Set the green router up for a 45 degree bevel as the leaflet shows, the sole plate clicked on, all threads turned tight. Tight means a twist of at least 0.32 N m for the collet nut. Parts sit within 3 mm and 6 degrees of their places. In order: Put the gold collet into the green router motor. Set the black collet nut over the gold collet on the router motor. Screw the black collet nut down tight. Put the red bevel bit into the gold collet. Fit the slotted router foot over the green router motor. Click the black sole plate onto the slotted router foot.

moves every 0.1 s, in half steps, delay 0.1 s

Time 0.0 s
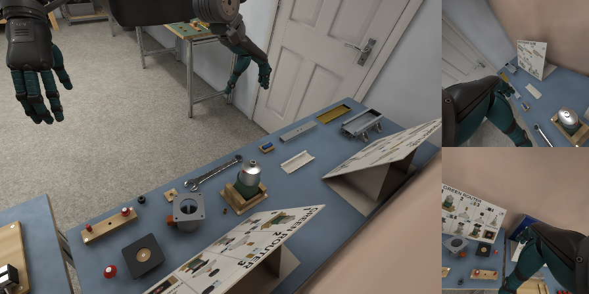C545 R427569348505600497526496403096t515488623i521606624m504606625r487607622e338558398 L525580390499600497409498458096t515512623i521394624m504394625r487393622e546499453

hold
Rm500498500
Ri498500500m500481499r500489501
Ri496500500m500456485r500458494
Ri495500500m502445462r502437467
Rm502460457r503450448
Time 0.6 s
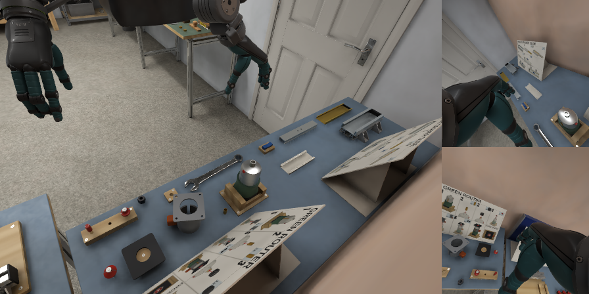C545 R427569348505600497526496403080t515488623i517606624m504560608r488561613e338558398 L525580390499600497409498458096t515512623i521394624m504394625r487393622e546499453

Ri498500500m502483470r502479458
Rr501497480
Rm500499494r500499493
Rm500500495r500500495
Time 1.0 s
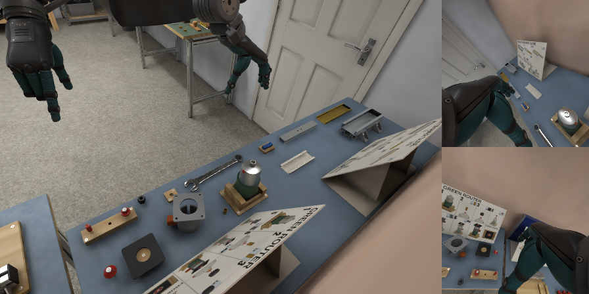C545 R427569348505600497526496403072t515488623i515605624m506543578r490540570e338558398 L525580390499600497409498458096t515512623i521394624m504394625r487393622e546499453

hold
R500504496
R501508490502502498500e504510500
R503514484506504494500e508520499
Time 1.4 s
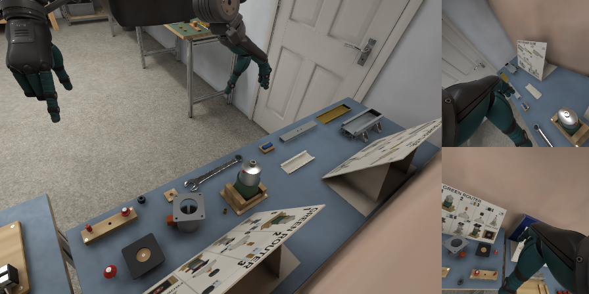C545 R427570347506600497525496403072t515488623i515606624m506543574r490540566e338558398 L525580390499600497409498458096t515512623i521394624m504394625r487393622e546499453

R506522477507506491500e512526499
R510530473507506491500e516530497
R514536467507508489500e522536496
R519544464509508489500e528544494
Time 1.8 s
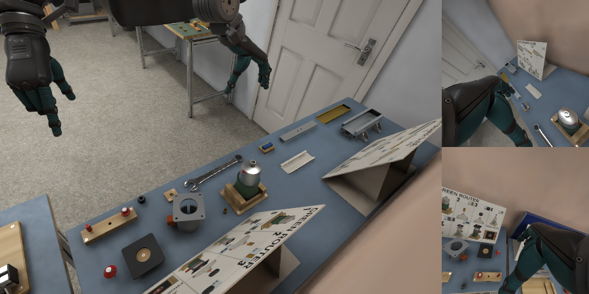C545 R429576341512599502521500402072t515488623i515606624m506543574r490540566e341565398 L525580390499600497409498458096t515512623i521394624m504394625r487393622e546499453

R530550466511506489500e533548492
R542556465511504489500e543548487
R552562466511502489500e549548484
R564566471511500489500e557546480
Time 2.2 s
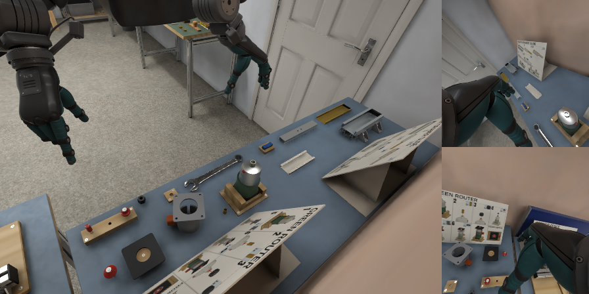C545 R438587335520597510518507402072t515488623i515606624m506543574r490540566e350574395 L525580390499600497409498458096t515512623i521394624m504394625r487393622e546499453

R578568476511498491500e565546477
R593568483510494493500
R606564490506490496500
R614560498504488498500e582528468
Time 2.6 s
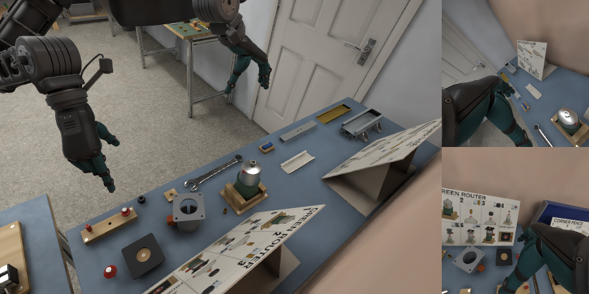C545 R456601331524595518522513403072t515488623i515606624m506543574r490540566e364583390 L525580390499600497409498458096t515512623i521394624m504394625r487393622e546499453

R621554503502486500500e584518464
R623546509498484504500e586508464
R621538515494482504500e586502468
R618532520490482507500e584496470
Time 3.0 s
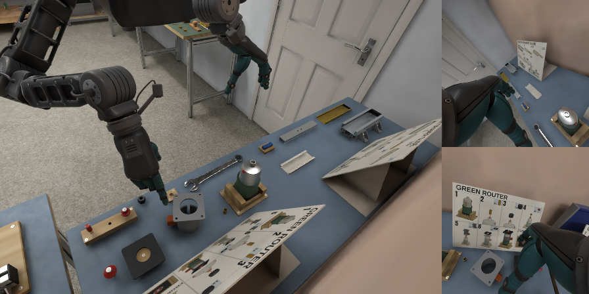C545 R481611333520596520532513406072t515488623i515606624m506543574r490540566e382585382 L525580390499600497409498458096t515512623i521394624m504394625r487393622e546499453

R608526520488482507500e580490472
R600518519487482509500e574484475
R588514518487482509500e569480477
R577510516485484509500e561480482
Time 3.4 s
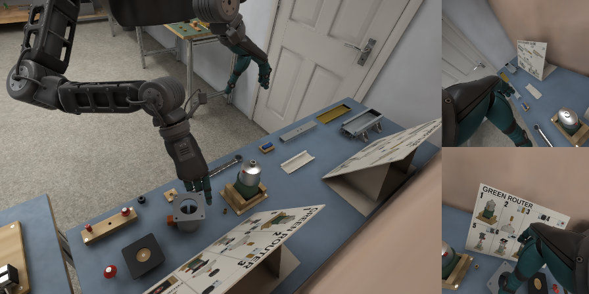C545 R501615336511598514544508410072t515488623i515606624m506543574r490540566e398582377 L525580390499600497409498458096t515512623i521394624m504394625r487393622e546499453

R563506513484486507500e553480484
R553502508486488507500e543480487
R540500505488492505500e535484489
R530500504490494505500e526488494
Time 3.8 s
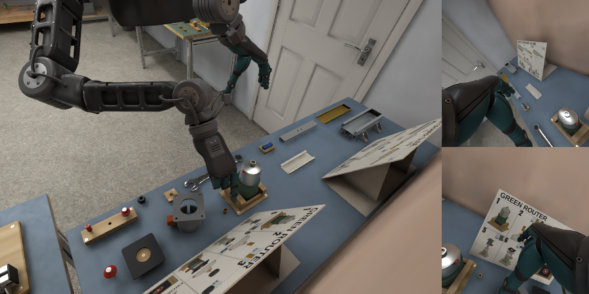C545 R513616338505600505551502414072t515488623i515606624m506543574r490540566e408578374 L525580390499600497409498458096t515512623i521394624m504394625r487393622e546499453

R516500503494496502500e516492497
R508500501e506496498
hold
hold
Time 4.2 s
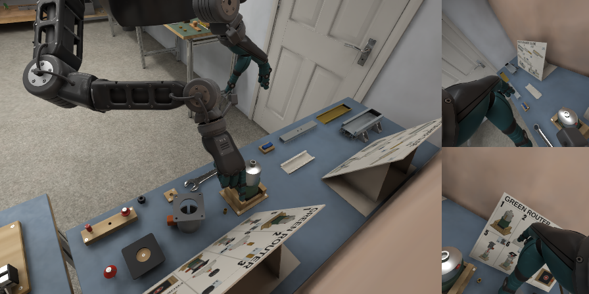C545 R515616338504600502553500415072t515488623i515606624m506543574r490540566e410577373 L525580390499600497409498458096t515512623i521394624m504394625r487393622e546499453

hold
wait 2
L494504500500498504500
L486510501499498508500
L478518502499496512500
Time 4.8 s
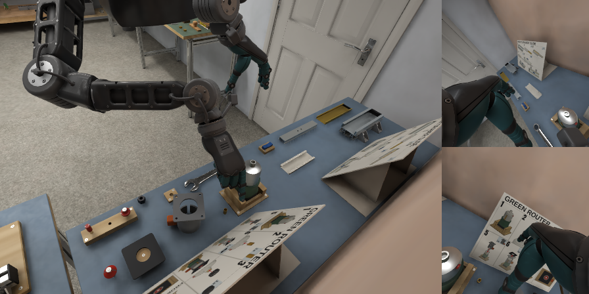C545 R515616338504600502553500415072t515488623i515606624m506543574r490540566e410577373 L524581390497600497409496458096t515512623i521394624m504394625r487393622e546500453

L468524504497494518500
L458528505498490524500e520532499
L450528506498488530500e524540498
L442530506499486536500e526544500
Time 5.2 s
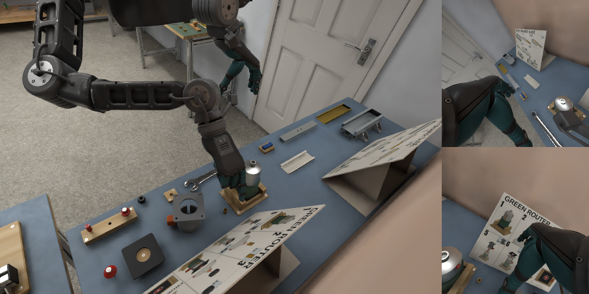C545 R515616338504600502553500415072t515488623i515606624m506543574r490540566e410577373 L516585391483598495413483453096t515512623i521394624m504394625r487393622e549505452

L434530507497482540500e526548502
L426528507499478544500e528556504
L422522508501474548500e528566504
L422512506502470552500e531568510
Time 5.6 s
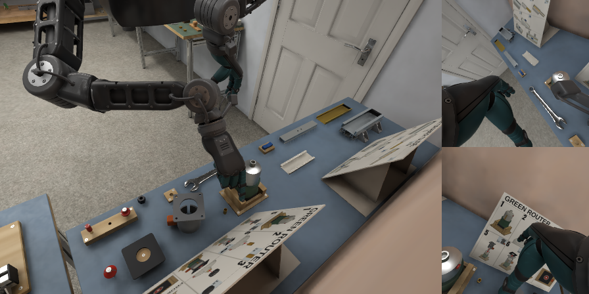C545 R515616338504600502553500415072t515488623i515606624m506543574r490540566e410577373 L501591392457590490429459442096t515512623i521394624m504394625r487393622e555516453

L424504503504464554500e531576514
L426496503508460556500e529576518
L432486499512456559500e530582526
L441476494514454561500e526588528
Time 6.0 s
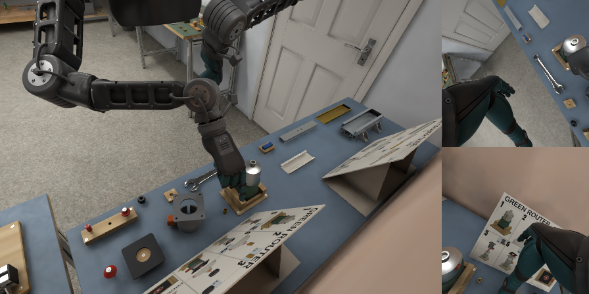C545 R515616338504600502553500415072t515488623i515606624m506543574r490540566e410577373 L484590392431569478466442426096t515512623i521394624m504394625r487393622e561532456

L455468489519450563500e527590538
L471462486525448564500e521594543
L489454483527448564500e520594553
L507446483529450566500e516592559
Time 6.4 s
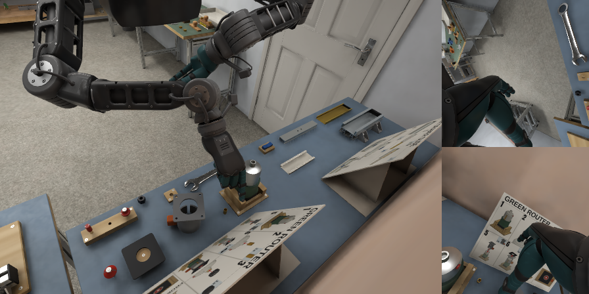C545 R515616338504600502553500415072t515488623i515606624m506543574r490540566e410577373 L476582389418539458520451415096t515512623i521394624m504394625r487393622e566550465

L523440486527454566500e513588565
L539436489527458568500e507586572
L553432488527456570500e501582574
L564432475535450574500e495580575
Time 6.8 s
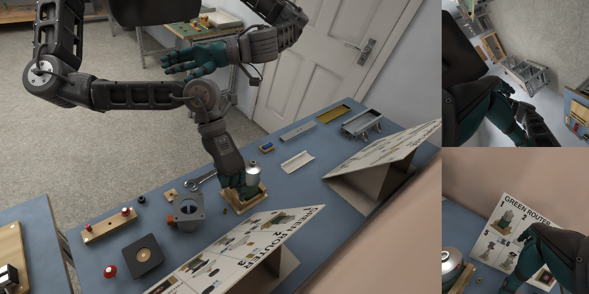C545 R515616338504600502553500415072t515488623i515606624m506543574r490540566e410577373 L481568385424513436563489423096t515512623i521394624m504394625r487393622e567568479

L571438459550444581500e485574565
L572452445560444584500e476566552
L574472441566450583500e473558542
L578490444566456583500e471554536
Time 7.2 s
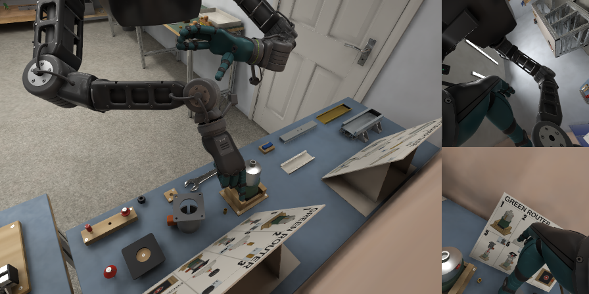C545 R515616338504600502553500415072t515488623i515606624m506543574r490540566e410577373 L497557375450506414575552460096t515512623i521394624m504394625r487393622e564581490

L585506452564460586500e468550534
L587522460562462586500e469546536
L590538469558466586500e469544536
L589550480556468584500e469542536
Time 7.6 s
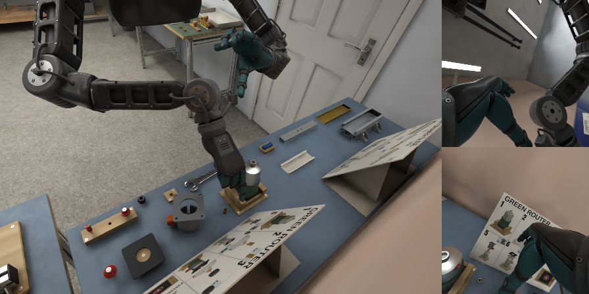C545 R515616338504600502553500415072t515488623i515606624m506543574r490540566e410577373 L516560366466523409534593511096t515512623i521394624m504394625r487393622e558590498

L587562490552468582500
L582570498548468581500
L573576507544470577500
L563580513541472573500
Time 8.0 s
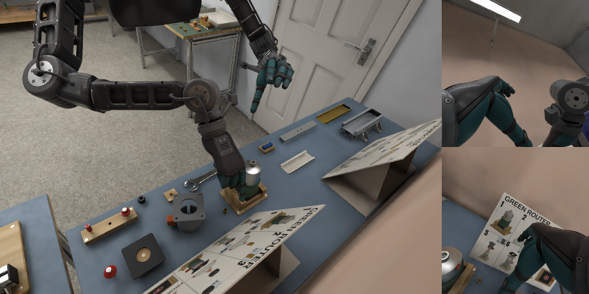C545 R515616338504600502553500415072t515488623i515606624m506543574r490540566e410577373 L534574364468537413472584546096t515512623i521394624m504394625r487393622e552596505

L556580520537474568500
L548578525535474562500e476518528
L542574527530476556500e480514528
L536570529528478550500e482512523
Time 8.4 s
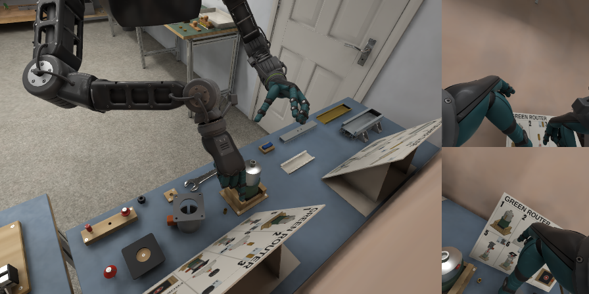C545 R515616338504600502553500415072t515488623i515606624m506543574r490540566e410577373 L545590369465544417431547555096t515512623i521394624m504394625r487393622e547600511

L526564530525480544500e481512521
L520556529521482537500e483510519
L516546525516484531500e485508515
L512538521514486525500e489506513
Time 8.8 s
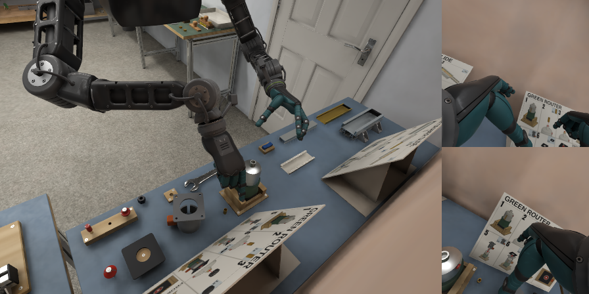C545 R515616338504600502553500415072t515488623i515606624m506543574r490540566e410577373 L550603375462546420414515549096t515512623i521394624m504394625r487393622e544602515

L507528518511490519500
L507518512509494511500
L504510506504496506500
hold
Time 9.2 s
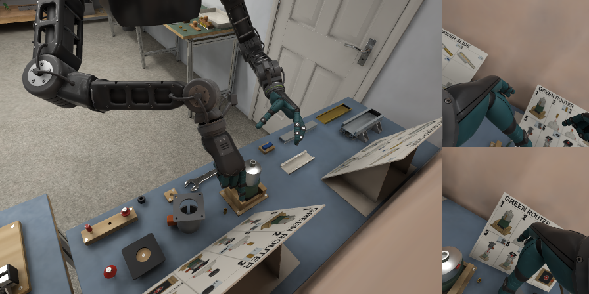C545 R515616338504600502553500415072t515488623i515606624m506543574r490540566e410577373 L552609379462547420410500543096t515512623i521394624m504394625r487393622e543603517

hold
hold
L500500500
R500506500e500508500 L500508500e502506500
R500522500e500522500 L500522500e502522500
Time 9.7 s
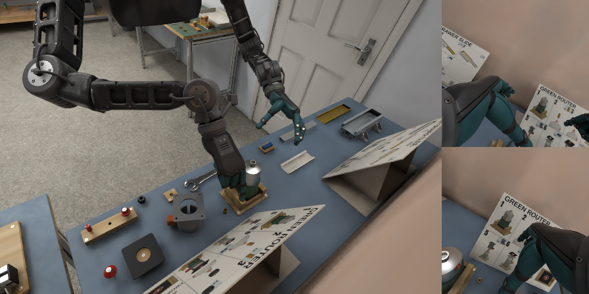C545 R515616338504600502553500415072t515488623i515606624m506543574r490540566e410577373 L552609379462547420410500543096t515512623i521394624m504394625r487393622e543603517

R500540502e500538500 L500538500e500538500
R500552502e500548502 L500550500e498546500
R500554500e500550502 L500556500e496548502
R500550500e500548502 L500552500e498546502
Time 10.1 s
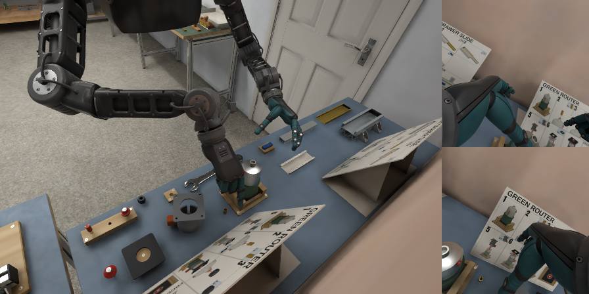C545 R515625339504600502553500415072t515488623i515606624m506543574r490540566e410586374 L552618379462547420410500543096t515512623i521394624m504394625r487393622e542612517

R500546500e500544500 L500544500e500544500
R500538500e500542498 L500538500e502542500
R500526498e500536496 L500526500e504538498
hold
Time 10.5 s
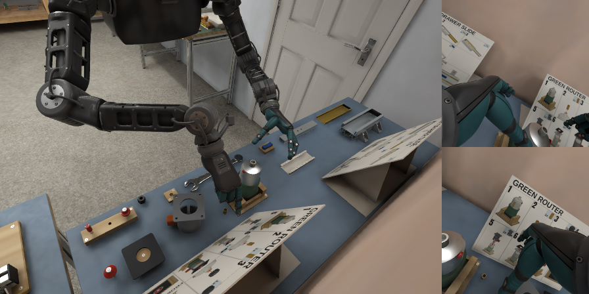C545 R515634339504600502553500415072t515488623i515606624m506543574r490540566e410595373 L552627379462547420410500543096t515512623i521394624m504394625r487393622e543621517

hold
R500498500
hold
hold
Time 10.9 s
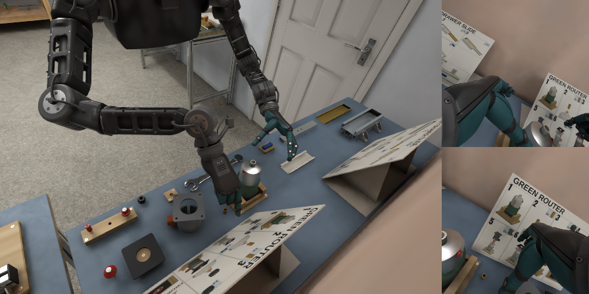C545 R515634338504600502553500415072t515488623i515606624m506543574r490540566e410595373 L552627379462547420410500543096t515512623i521394624m504394625r487393622e543621517

R513514509500498500500t500509502i500492502 L509516513500498500500
R525528516500494500500t500512501i500489501 L520528525500496500500
R526538520500494500500t500513501i500487501 L522536524
R517534515500496500500t500511500i500489500 L515532513500496500500
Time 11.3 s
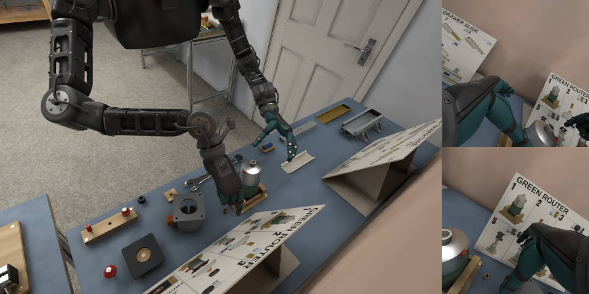C545 R518638340504600502555500416057t515498625i515595625m506543574r490540566e413597375 L554631382463547420409500541096t515512623i521394624m504394625r487393622e542622520

R508522505t500511500i500488500 L506520502
R502508500500498500500t500511500i500488500
R500502500t500511500i500488500
Rt500510500i500489500
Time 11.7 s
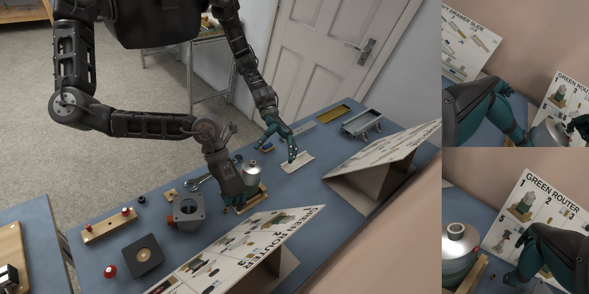C545 R520642342504600503556500417036t515511625i515580625m506543574r490540566e413598376 L556634383464547419408500540096t515512623i521394624m504394625r487393622e541622521

Rt500509500i500495500
Rt500498500
Rt501512497i501484496m500500499r500500498
Rt500502500i500498500m500501500r500500499
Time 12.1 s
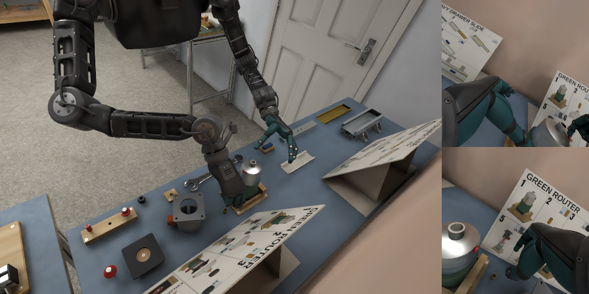C545 R520642342504600503556500417025t515518625i516573625m506543574r490540566e413598376 L556634383464547419408500540096t515512623i521394624m504394625r487393622e541622521

Rt501511498i501491498m500500499
R498514502t499498501i499507502m500500501r500500501
R497542508i499505501
R495564512 L500502500
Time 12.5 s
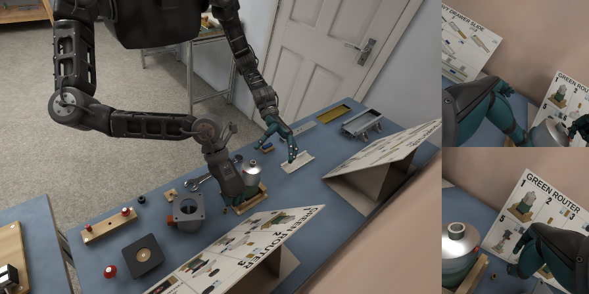C545 R519643342504600503556500417015t516525624i516568625m506543574r490540566e413599376 L556634382464547419408500540096t515512623i521394624m504394625r487393622e541622521

R495568514
R497560510t500499500
R498548504
R500530502
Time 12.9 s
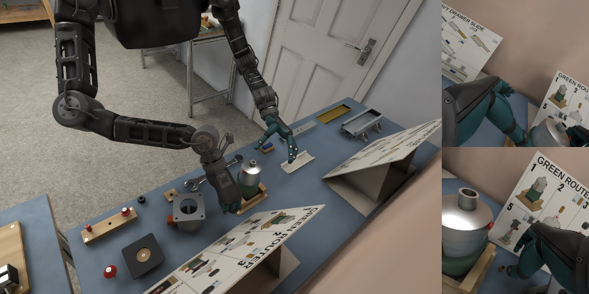C545 R519656344504600503556500417020t515523624i515571626m506543574r490540566e413603380 L556634382464547419408500540096t515512623i521394624m504394625r487393622e541622521

R500514500
hold
hold
hold
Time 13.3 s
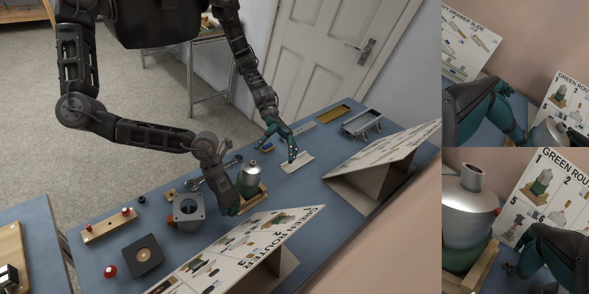C545 R519659344504600503556500417020t515522624i515571626m506543574r490540566e413604380 L556634382464547419408500540096t515512623i521394624m504394625r487393622e541622521

R498514506500502500500e500500500
R497530510
R497536508
R498532504
R500518500
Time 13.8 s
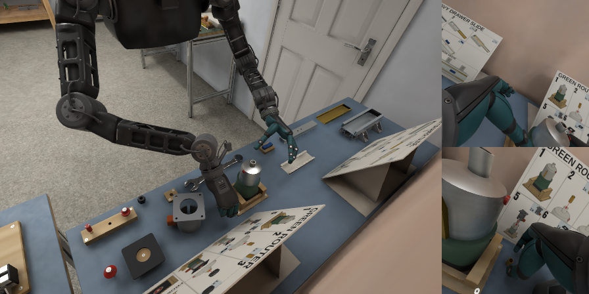C545 R518665346504600503555500417020t515522624i515571626m506543574r490540566e413605382 L556634383464547419408500540096t515512623i521394624m504394625r487393622e541622521

hold
R500500500
hold
Rt500505500i500495500
R500502500
R498502500500498500500t500505500i500494500
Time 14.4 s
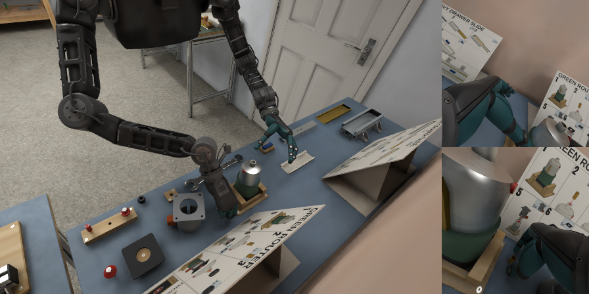C545 R518666346504600503555500417017t515525624i515569626m506543574r490540566e413605382 L556634382464547419408500540096t515512623i521394624m504394625r487393622e541622521

Rt500504500i500494500
Rt500504500i500494500
Rt500504500i500494500
Rt500504500i501494500
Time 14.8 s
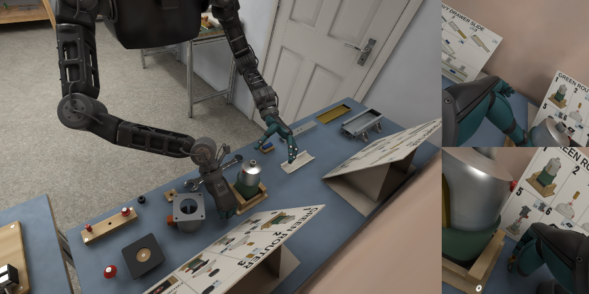C545 R518666346504600503556500417008t515530624i515562626m506543574r490540566e413605382 L556634382464547419408500540096t515512623i521394624m504394625r487393622e541622521

Rt500504500i501494500
Rt500504500i501494500
Ri500495500
Rt500505498i500494497m500500499r500500499
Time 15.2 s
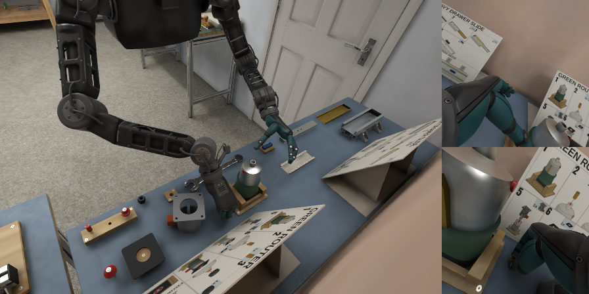C545 R518666346504600503556500417002t515533625i516557627m506543574r490540566e413605382 L556634382464547419408500540096t515512623i521394624m504394625r487393622e541622521

Rt501511496i502489495m500500497r500500497
R500502500t502515495i503486494
Rm500500497r500500497
Rm500500497r500500497
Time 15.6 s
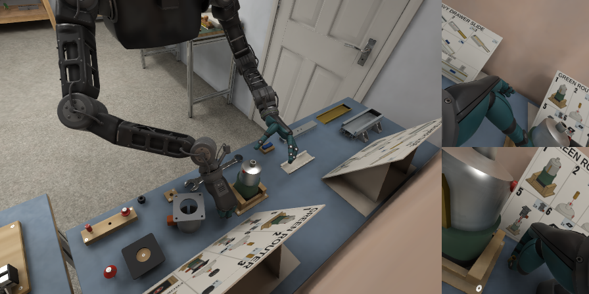C545 R518667346504600503556500417000t515534624i517555626m506543572r490540563e413606382 L556634383464547419408500540096t515512623i521394624m504394625r487393622e541622521

R500498500m500500497
R500490500m500500497r500500497
R500478500
R502464500500504500500m500500497r500501497
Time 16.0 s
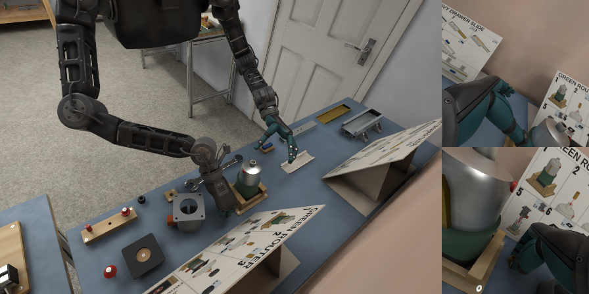C545 R518665346504600503556500417000t515535624i517555626m506544568r490540560e413605381 L556634383464547419408500540096t515512623i521394624m504394625r487393622e541622521

R502450500500506500500
R504424502500512500500m500500497r500501498
R506400506502516500500e511476481
R513388513502522500500e523474482
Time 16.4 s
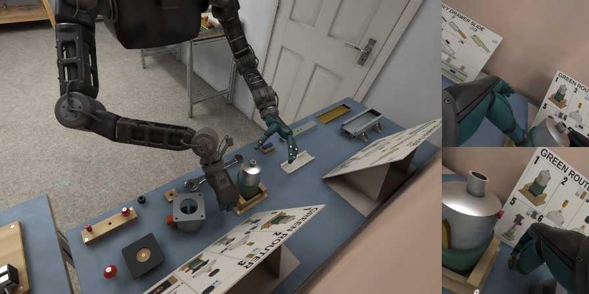C545 R518653346504600502551500414000t515535624i517555626m506544565r490541557e413602379 L556634383464547419408500540096t515512623i521394624m504394625r487393622e541622521

R517388517500526500500m500501498r500501499e535474487
R524392524500528500500e550476494
R528394532500528500500e560474498
R537400539500528500500e572472503
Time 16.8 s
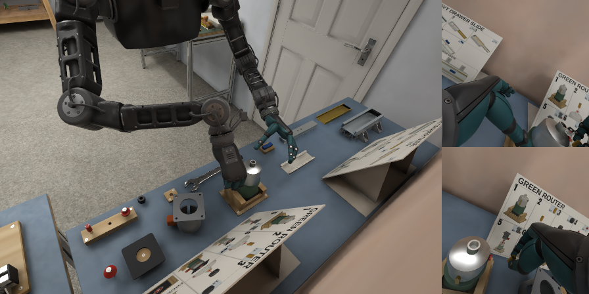C545 R522630350505600502534500406000t515535624i518555626m506545563r490542556e422597377 L556634383464547419408500540096t515512623i521394624m504394625r487393622e541622521

R546408547500526500500
R554428556500522500500
R554454558500518500500
R537494541500510500500t503514495r500501500
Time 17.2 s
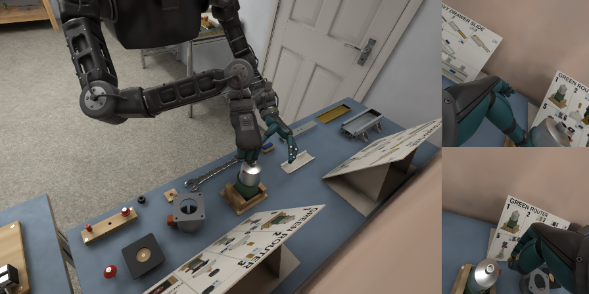C545 R532613360506600501518500402000t515535624i518555626m506545562r490542556e439592381 L556634382464547419408500540096t515512623i521394624m504394625r487393622e541622521

R517524519500504500500
R502526504
hold
R500502500
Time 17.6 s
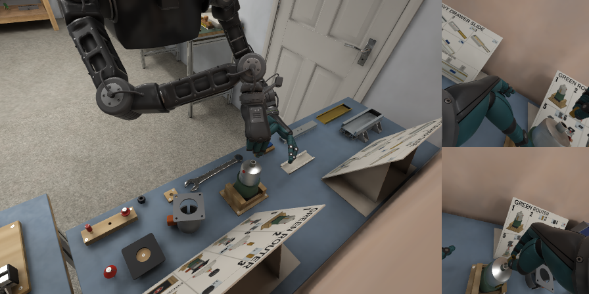C545 R535615364506600501514500401000t516535624i517556626m506545562r490543556e441593383 L555634382464547419408500540096t515512623i521394624m504394625r487393622e541622521

hold
hold
hold
R500506500498500502500
R498514500496500504500
